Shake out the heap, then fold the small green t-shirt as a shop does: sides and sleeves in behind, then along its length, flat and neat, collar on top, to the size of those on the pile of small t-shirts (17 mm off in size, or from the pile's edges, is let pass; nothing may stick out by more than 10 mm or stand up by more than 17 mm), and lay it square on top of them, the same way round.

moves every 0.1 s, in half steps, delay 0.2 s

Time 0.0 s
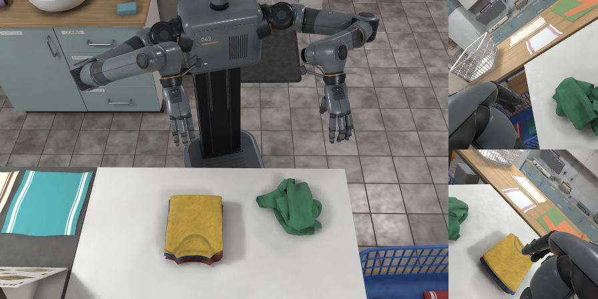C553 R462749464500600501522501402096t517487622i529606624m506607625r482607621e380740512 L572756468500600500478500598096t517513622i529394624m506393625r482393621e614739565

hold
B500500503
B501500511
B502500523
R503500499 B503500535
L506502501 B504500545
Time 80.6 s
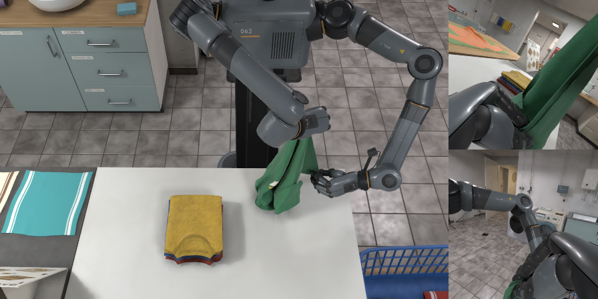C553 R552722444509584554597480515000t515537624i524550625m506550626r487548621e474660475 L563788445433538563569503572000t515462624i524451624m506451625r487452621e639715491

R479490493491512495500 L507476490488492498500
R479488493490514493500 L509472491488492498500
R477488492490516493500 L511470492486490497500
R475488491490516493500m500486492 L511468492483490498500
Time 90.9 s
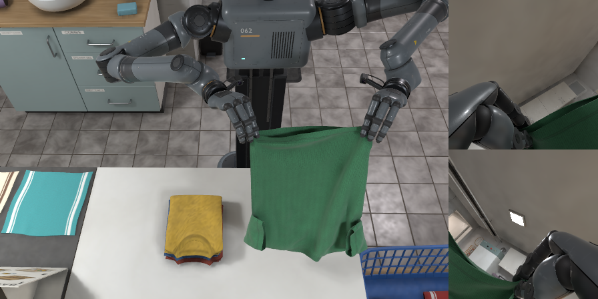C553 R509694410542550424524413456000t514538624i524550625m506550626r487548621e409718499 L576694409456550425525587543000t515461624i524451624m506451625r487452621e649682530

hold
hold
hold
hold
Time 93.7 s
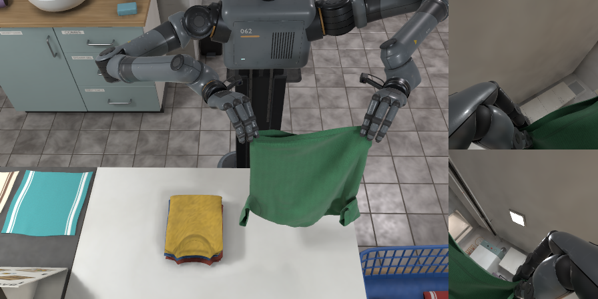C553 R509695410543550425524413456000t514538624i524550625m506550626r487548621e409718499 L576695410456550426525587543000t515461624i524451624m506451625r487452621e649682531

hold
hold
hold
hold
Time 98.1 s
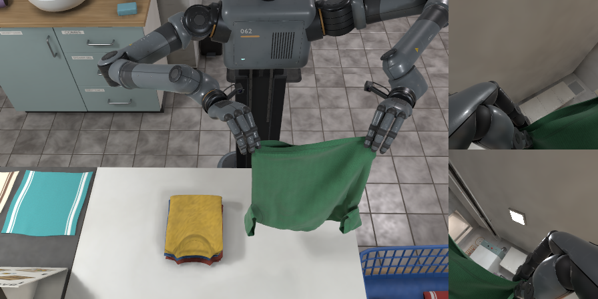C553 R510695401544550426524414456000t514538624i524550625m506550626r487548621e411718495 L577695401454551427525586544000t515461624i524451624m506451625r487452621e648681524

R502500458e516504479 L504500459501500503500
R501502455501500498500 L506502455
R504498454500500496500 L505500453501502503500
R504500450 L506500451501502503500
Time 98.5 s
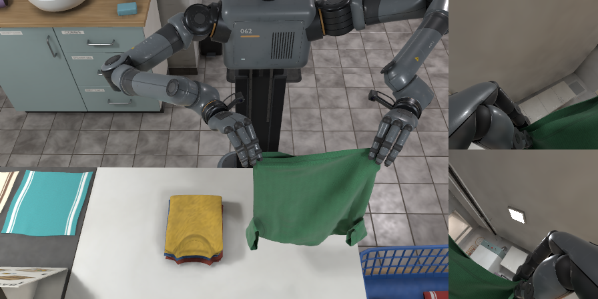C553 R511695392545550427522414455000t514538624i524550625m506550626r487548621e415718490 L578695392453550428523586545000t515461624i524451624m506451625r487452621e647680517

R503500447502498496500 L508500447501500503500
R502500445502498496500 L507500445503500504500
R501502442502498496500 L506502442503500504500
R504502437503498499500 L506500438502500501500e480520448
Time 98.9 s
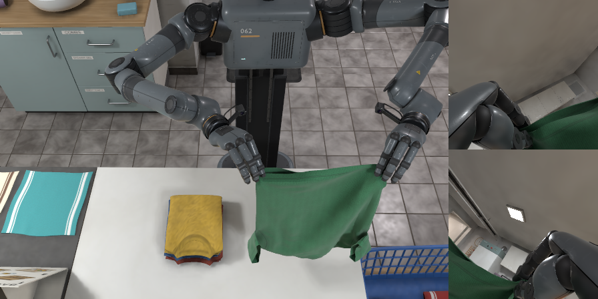C553 R512695381548550428521414454000t514538624i524550625m506550626r487548621e419716484 L579695381451551429522586546000t515461624i524451624m506451625r487452621e644682508

R503502434504500500500 L508500434503500499500e478526448
R504502441506500501500 L507500440503500499500e478528452
R505504448505500503500 L508504447503500499500e475518457
R502502454504500502500 L508500452503500499500
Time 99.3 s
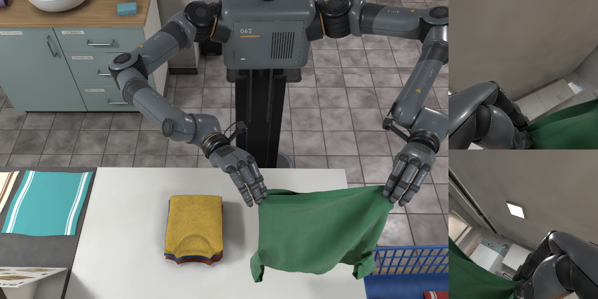C553 R513696367549552430521415451000t514538624i524550625m506550626r487548621e425707478 L580695367450552431522585548000t515461624i524451624m506451625r487452621e640687496

R502506454505500503500 L505502453504500497500
R499508447505500503500 L505504448504500497500
R498508444506500506500 L505506444504500497500
R498514444508502506500 L505510444505500498500
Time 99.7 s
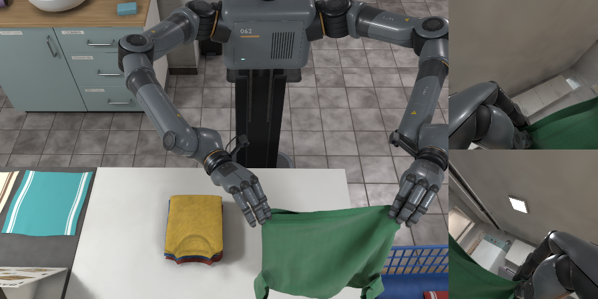C553 R514697357548555432522417449000t514538624i524550625m506550626r487548621e435688474 L581697356451556433524583551000t515461624i524451624m506451625r487452621e634688487

R499516447508502506500 L503514447506500497500
R499526463508500506500 L501520464507500495500
R502534483510500507500 L501528485507500495500
R500550500512502507500 L503544499510498494500
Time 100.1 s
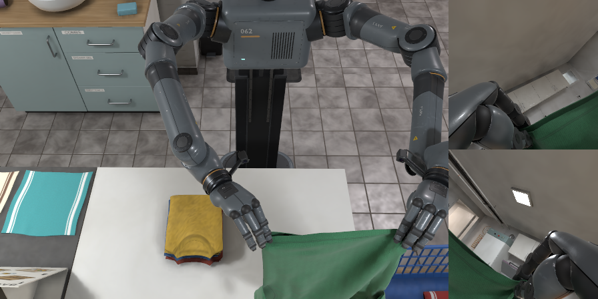C553 R515699345547560435525420445000t514538624i524550625m506550626r487548621e453676469 L582700344452560436527579555000t515461624i524451624m506451625r487452621e622687477

R500562509511500508500 L501562507511500492500
R501572514510500507500 L501568512510500494500
R502568517509500505500 L500564516507500495500e516506508
R498560524507500504500 L500558525507500495500
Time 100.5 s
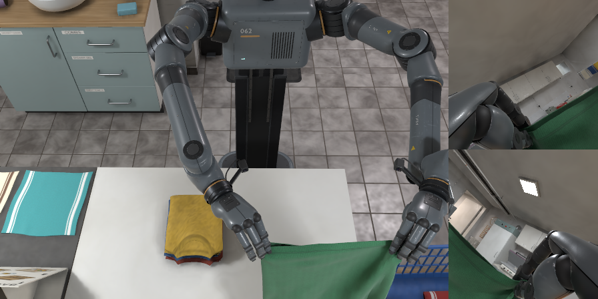C553 R515711345544567440530426439000t514538624i524550625m506550626r487548621e459677468 L582712345455567441531573560000t515461624i524451624m506451625r487452621e619688474

R500552538507500504500 L498552538506502497500
R499550549507500504500 L500550547506502497500
R503546554505498503500 L501548553506500497500
R502548556505498503500 L500548555507500495500
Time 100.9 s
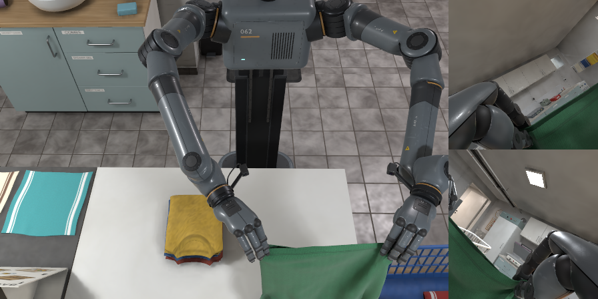C553 R515725351541572444532431435000t514538624i524550625m506550626r487548621e453680468 L582725351457571445534569564000t515461624i524451624m506451625r487452621e624690477

R503550554507500504500 L499550554507502495500
R502550551507498504500 L498550551506502497500
R502548551505498503500 L499550549506502497500
R503548549504498502500 L499550549506500497500
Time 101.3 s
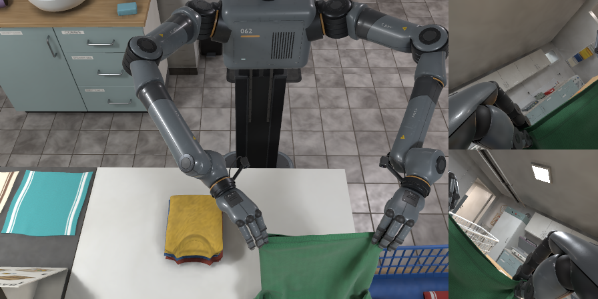C553 R515735363539576448534435432000t514538624i524550625m506550626r487548621e439688471 L582735362459575448536565567000t515461624i524451624m506451625r487452621e634694485

R501548548504498502500 L496550550505500498500
R503546549504500502500 L498552551505502498500
R503546549504500502500 L499548549504502497500
R501546548504500502500 L500546547504500497500
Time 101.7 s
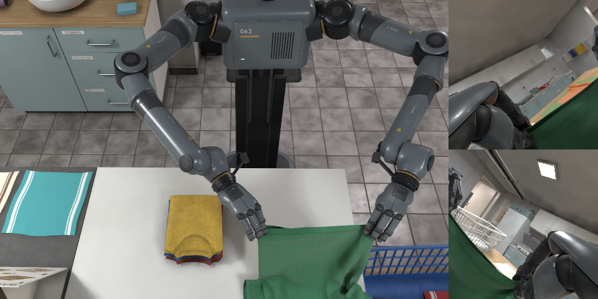C553 R515746374538578450536438430000t514538624i524550625m506550626r487548621e429703475 L582746373461578451537562569000t515461624i524451624m506451625r487452621e641705493

R500546550505498503500 L500548547504500497500
R500548550505498503500 L499546549504502497500
R501546548504500502500 L499546549504502497500
R502546551504500502500 L499548549504500497500
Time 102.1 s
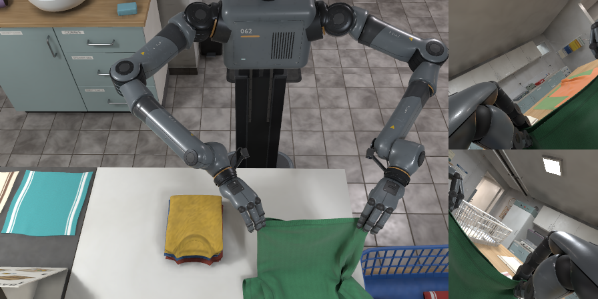C553 R515756385537580453538441429000t514538624i524550625m506550626r487548621e423715481 L582757384462580454539559570000t515461624i524451624m506451625r487452621e646719502

R502546551504500502500 L499548549505500498500
R500546550505500503500 L500546550
R502546551 L499548549504502497500t508462479
R503546549504498502500e490542531 L499548549504502497500
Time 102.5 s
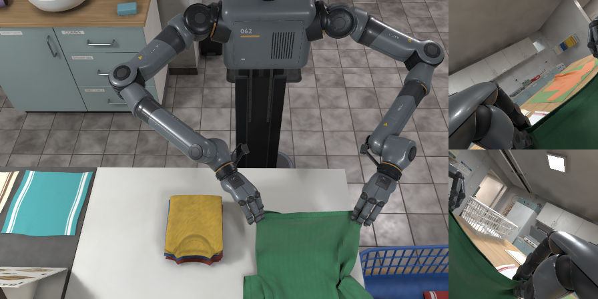C553 R515767396535582455538443427000t514538624i524550625m506550626r487548621e419724487 L583766395464582456540556572000t515461624i524451624m506450625r487452621e648727511

R503546549504498502500e494554537 L499548549
R500546550504500502500e494560545 L500548550503500499500
R500546550e497560548 L498548551504500497500
R501544548502500501500e500554547 L499546549504500497500
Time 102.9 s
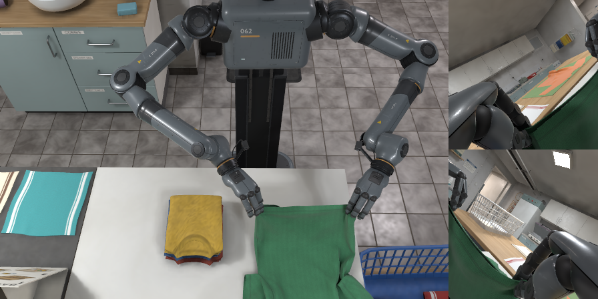C553 R516777407534584458540446426000t514538624i524550625m506550626r487548621e417733494 L582777406464583458541555573000t514460623i524451624m506450626r487452621e648734521

R501544548504500502500e503552549 L499546549
R501542548504500502500e502542547 L501544548503502499500
R502540547e502538547 L501542546504502497500
R502538544502500501500e505538546 L502538544504500497500
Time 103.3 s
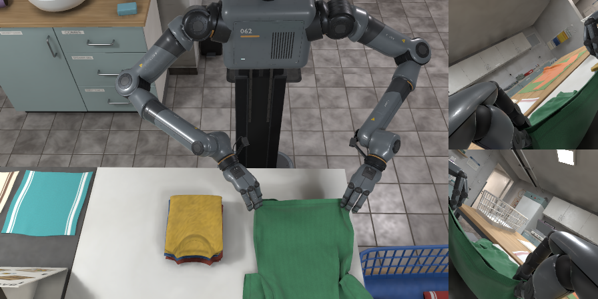C553 R515787417533585460540448424000t514538624i524550625m506550626r487548621e417746504 L582787417466585459542553574000t514460623i524451624m506450626r487452621e648740530

R502534544504500502500e504530543 L500536543503500499500
R501532541e503524540 L498532542503500499500
R502530539e505524541 L499532540
R501528537e508526545 L501530537
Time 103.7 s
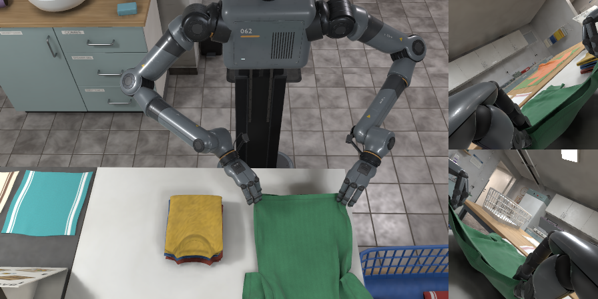C553 R516795427532586461541450424000t514538624i524550625m506550626r487548621e417753514 L583795426466586461543550575000t514460623i524451624m506450626r487452621e647743538

R500524534e510526549 L500526534
R500522534e512526550 L500524534
R501522532e513524548 L498522533
R500520530e513520543 L500520530
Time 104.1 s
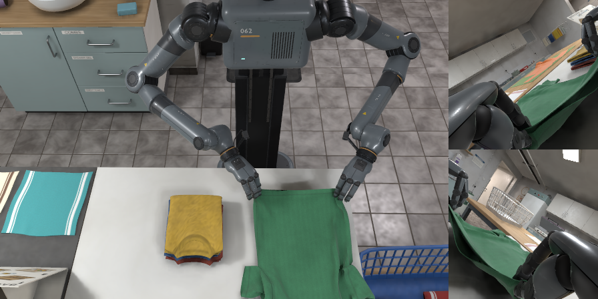C553 R516801435532586461541450424000t514538624i524550625m506550626r487548621e419759524 L583801434467586462543550575000t514460623i524451624m506450626r487452621e645745546

R501518528e512516541 L501518528
R502516526e512514536 L500518525
R501514523e510510532 L501516523
R500514521e507508529 L500514521
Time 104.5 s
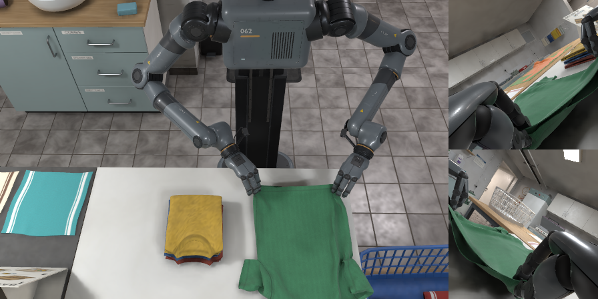C553 R516806442532586461541450424000t514538624i524550625m506550626r487548621e422763534 L583805441467586462543550575000t514460623i524451624m506450626r487452621e644746552

R500512518e507506524 L500510518
R500508513e504504518 L500508513
Re502502508
hold
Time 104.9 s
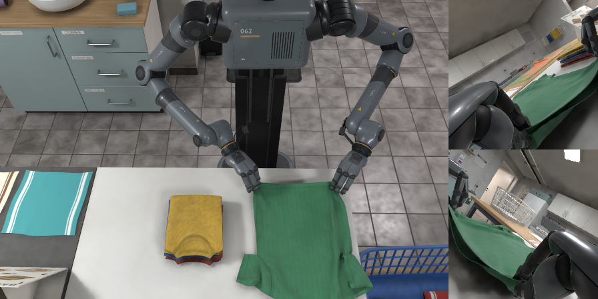C553 R516809446532587461541451424000t514538624i524550625m506550626r487548621e424765540 L583808445467586462543550575000t514460623i524451624m506450626r487452621e643747556

hold
hold
hold
hold
hold
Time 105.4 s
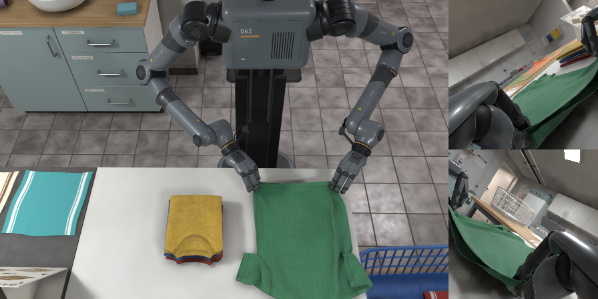C553 R516809446532586461541451424000t514538624i524550625m506550626r487548621e424765541 L583809445467586462543550575000t514460623i524452624m506450626r487452621e643747556

hold
R500504504 L502504505
R500508509 L502508510
R501512514 L501512514
R500514516 L500514516
R500516516 L502516517
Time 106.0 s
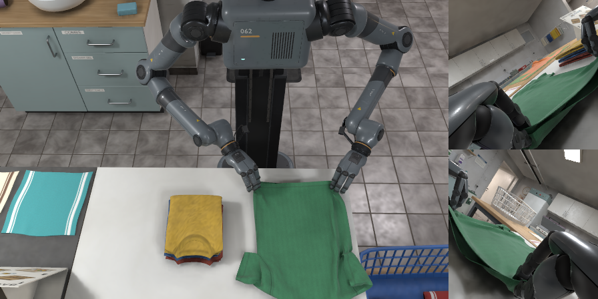C553 R516810448532586461541451424000t514538624i524550625m506550626r487548621e424765542 L583810447467586462543550575000t514460623i524452624m506450626r487452621e642746557

R501514514 L503516515500502500500
R500512513 L502512513
R501510512 L502508510
R502506505 L499506506
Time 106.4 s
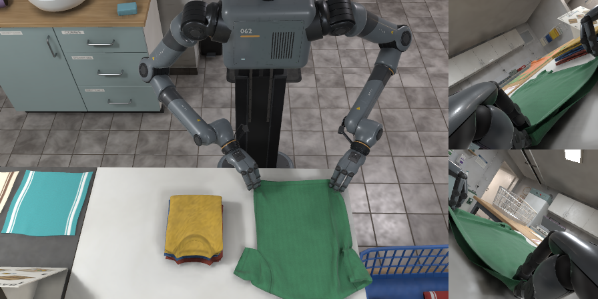C553 R516813451532586461541451424000t514538624i524550625m506550626r487548621e426766546 L584813450467586462543550575000t514460623i524452624m506450626r487452621e642746559

hold
hold
hold
hold
hold
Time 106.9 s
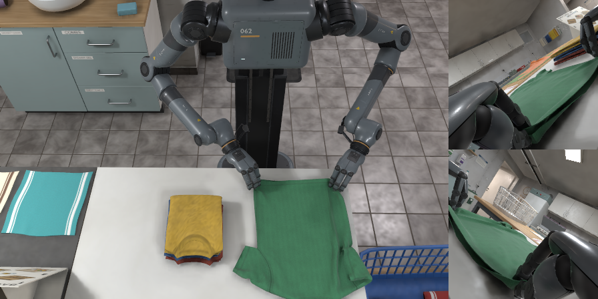C553 R516814452532587462541451424000t514538624i524550625m506550626r487548621e427767548 L584814451467586462543550575000t514460623i524452624m506450626r487452621e641746560

Rt508539479i498477488m500486492 L502498501t508463480i498522488
R500498500t506526488i499488494m500496496r499507502 Lt506476489i499511495m500504496r499492501
R500496500t503499498i501510500m500514499r498521502 L500496500t503503499i501488501m500486500r498479502
R500496500t502478500i502525500m500522499r498524501 Lt503524501i503473501m500475500r497469501
R499496502t503474500i502524500m500526500r498525500 L500496500t503528500i503472500m500477499r498480499
R499496502i502522499m500518499r499513499 L500496500i502479499
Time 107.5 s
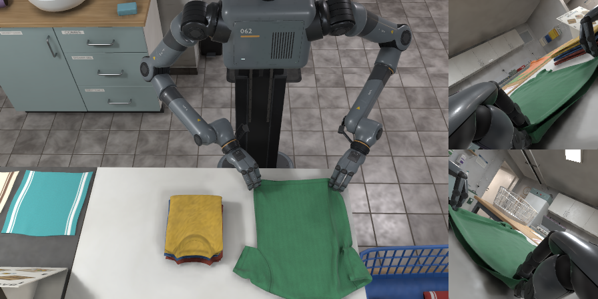C553 R516814452532587462541451424000t514539623i524552625m506553625r487555622e426767548 L584814451467586462543550575000t514460623i524450625m506446625r487445622e642746560

R500496500t500491500i501510500r499507499 L500498500t500512499i501491499m500492499r500496498
Rt500497500i500503500m500502500 L500500500t500508500
R500498500t500498500 L502500501t500507500m500498500
R500496500i500499500 L501498503
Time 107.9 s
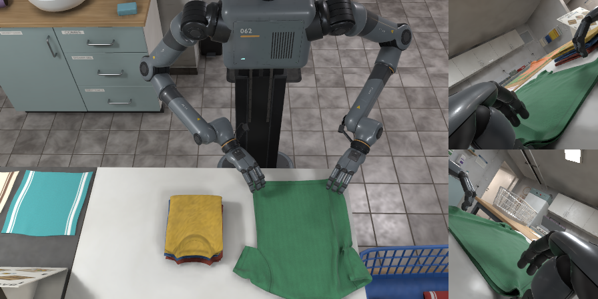C553 R516813452532587462541451424046t517516623i526578624m506578624r485578622e426767548 L584812451467586462543550575043t517482623i526422624m506423624r485424621e642746560

R500496504 L499498506t499506500
R500496509t500501500 L500498509t499504501
R501498512 L501500512
R501498512 L501500512
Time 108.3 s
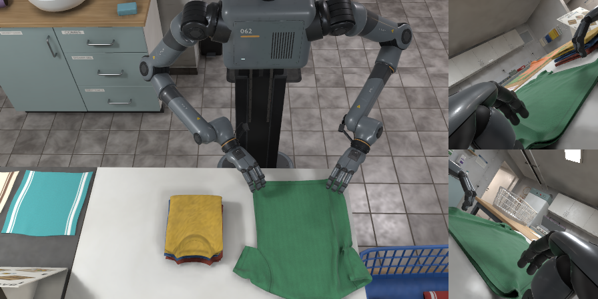C553 R516812453532587462541451423048t517514623i526578625m506579625r485579621e426766549 L584812452467586462543550575049t517487623i526421624m506421624r485422621e642745561

R501500512 L501502512t500502500
R502500510 L499502511t500501500
hold
R499500502 L501502503
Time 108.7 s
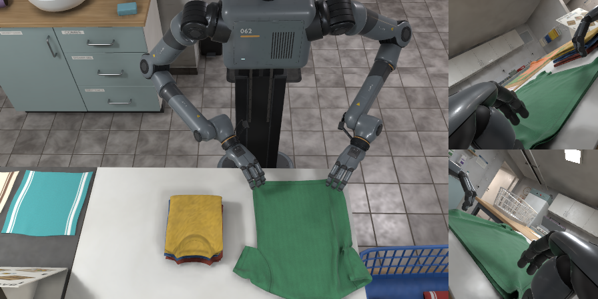C553 R516812455532587462541451424047t517515623i526578625m506578625r485579621e426766551 L584812454467586462543550575049t517487624i526421624m506421624r485422621e642744563

Lt500501500
Lt500501501
R500498500 L500498500t500501501
R501484498504500502500 L498486499503498499500t500501501
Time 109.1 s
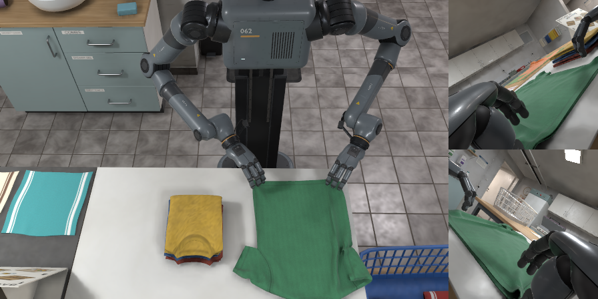C553 R516812456532587462541451424047t517515623i526578625m506578625r485579621e426766552 L584812455467586462543550575049t517486623i526421624m506421624r485422621e642744564

R500470496507500504500 L499472497506498497500
R498456492511498506500e489494478 L499456493507498495500t500498499
R497448489514498508500e485494465 L498448490510498494500
R496444486517498511500e474486438 L498444487514498491500
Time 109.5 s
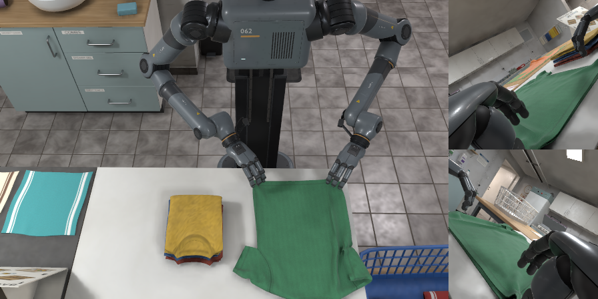C553 R516809456531588464542453422047t517515623i526578625m506578625r485579621e426766551 L584809455468588464543547577050t517487624i526421624m506421624r485422621e642743564

R494440481518498512500e464472415 L498442483515498490500
R491440475518500512500e469468409 L497442476516494491500
R489444469517502511500e476466408 L496442469516492491500e519478456
R488446462515504510500e482462406 L497444462516492491500e521476443
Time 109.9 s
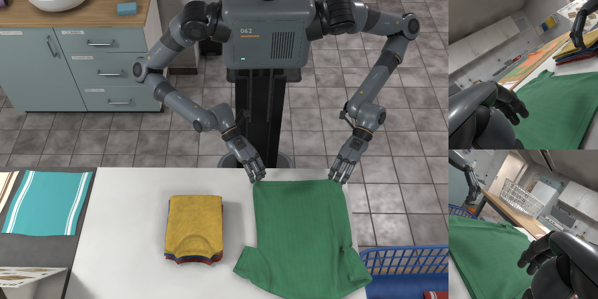C553 R515797453525594475546466418047t517515623i526578625m506578625r485579621e420762538 L584797453474592472544537581047t517485623i526421624m506421624r485422621e647736560

R485446456514504512500e486454407 L498446458517494489500e521470430
R484446449514502512500e493452410 L498446449517494489500e517470421
R484448441514502512500e505460419 L499448443515492490500e511474415
R480452435515504510500e514470426 L498452436515492490500e504482412
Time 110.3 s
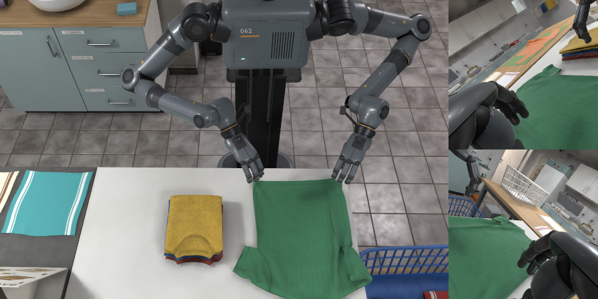C553 R512784446516598486546480414047t517515623i526578625m506578625r485579621e416754518 L583785445482597483542523588047t517485623i526421624m506421624r485422621e651730548

R480454431515504510500e521474430 L498454431516492491500
R479456425514502512500e527474433 L497456424516492491500
R478460418514502512500e530472435 L496458418515492490500
R475466412514504512500e535470435 L497462412515492490500
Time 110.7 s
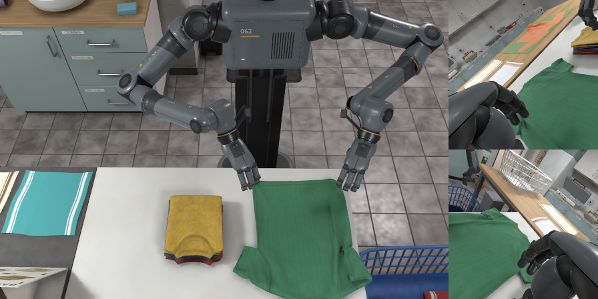C553 R508773432508600497545493411047t517515623i526578625m506578625r485579621e419746502 L583775432491599495538508592047t517485623i526421624m506421624r485422621e652726528

R473470406512504511500e538468437 L497468408516494491500
R473476406513504509500e541468440 L496474405516494491500
R474480409513504509500e543466444 L494478409512494490500
R475486419509502509500e538458450 L494484418509494491500
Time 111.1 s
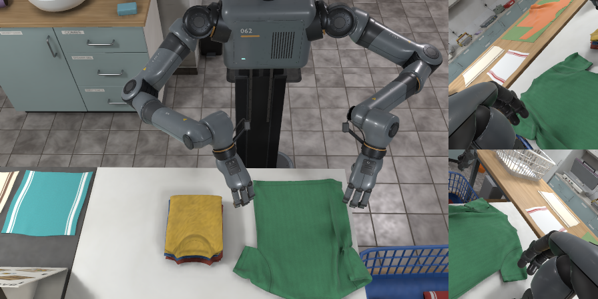C553 R502765414499600508544507410047t517515623i526578625m506578625r485579621e426740487 L583768413498600508533493594047t517485623i526421624m506421624r485422621e645729505

R480492431507500508500e517420455 L497488428508494493500
R487496452504502505500e503408465 L500492450505496496500
R489496469503502504500e498412478 L499496468502498496500
R492500480e500404482 L501498478501498498500
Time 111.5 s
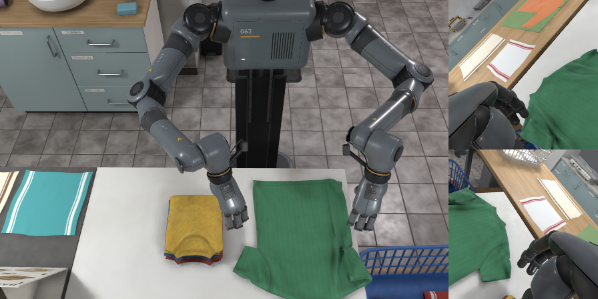C553 R498763396493598517542519411047t517515623i526578625m506578625r485579621e434728475 L582765395504598518528482594047t517485623i526421624m506421624r485422621e632728487

R484496480500504500500e498410492 L500498482501498498500
R484498487e496448498
R493500496e496484503
Re500500500 L500500500
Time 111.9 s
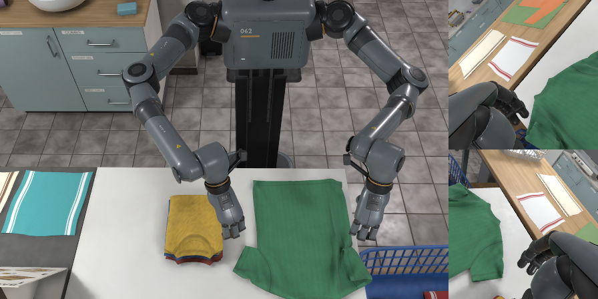C553 R495762390491598519541521411047t517515623i526578625m506578625r485579621e434708471 L582764389505598520526479594047t517485623i526421624m506421624r485422621e627726481

hold
L501500503
L500500504 B502500500
L500500509 B504500500
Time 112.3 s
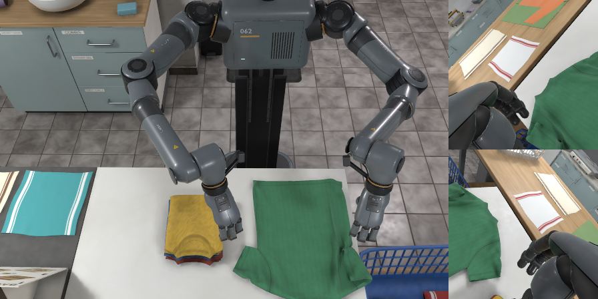C553 R494762390492598519540521411047t517515623i526578625m506578625r485579621e434706472 L582764389506598520526479594047t517485623i526421624m506421624r485422621e627726481

L501500512 B507500500
L500500516 B509500500
L501500519 B511500499
L501502523 B512500499
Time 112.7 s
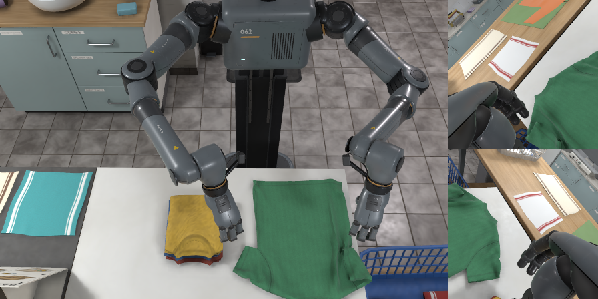C553 R495762388492598519540521411047t517515623i526578625m506578625r485579621e434706470 L582764389506598520526479594047t517485623i526421624m506421624r485422621e628727481

L499500527 B513500500
L498500529 B515500500
L500500530 B516500500
L501500528 B515500500
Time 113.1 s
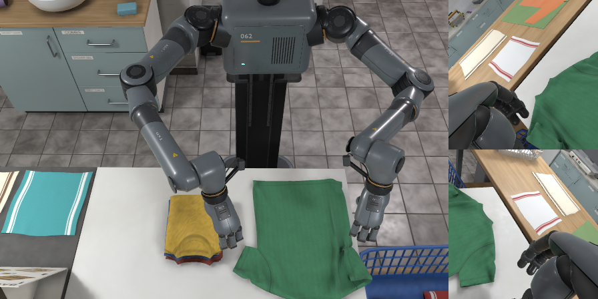C553 R495762383492598519540521411047t517515623i526578625m506578625r485579621e434706465 L582764389506598520526479594047t517485623i526421624m506421624r485422621e632727479

L500502530 B515500500
L501500532 B515500500
L500500530 B514500500
L500498525 B512500500
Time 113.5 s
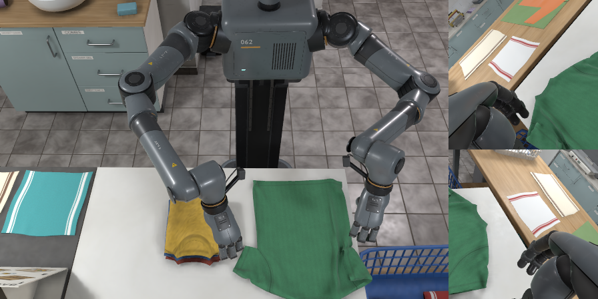C553 R495762376492598519540521411047t517515623i526578625m506578625r485579621e434706458 L582764389506598520526479594047t517485623i526421624m506421624r485422621e635728477

L500498521 B511500500
L500500518 B510500500
L499500515 B507500500
L499500511 B505500500
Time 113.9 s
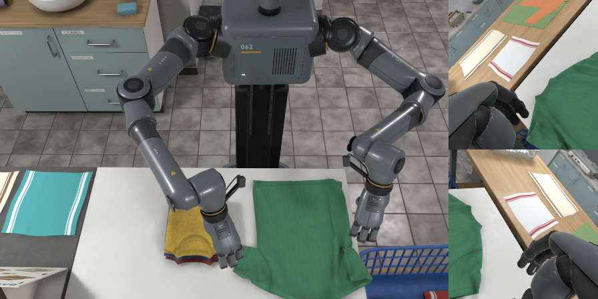C553 R495762371492598519540521411047t517515623i526578625m506578625r485579621e434706452 L582764389506598520526479594047t517485623i526421624m506421624r485422621e638728475

hold
hold
hold
R499504502 L499504502
